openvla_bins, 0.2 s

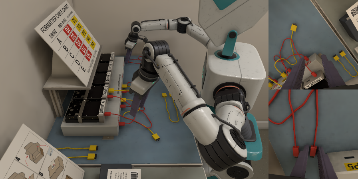R -51 -207 1466, -24 73 64, -30 57 -76, 23. L 10 71 762, -20 70 69, -53 52 -68, 44. Base. Camera 722, -1 -80 -60

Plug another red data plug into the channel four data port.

128 128 128 128 128 128 0 128 128 128 128 128 128 87 128 128 128
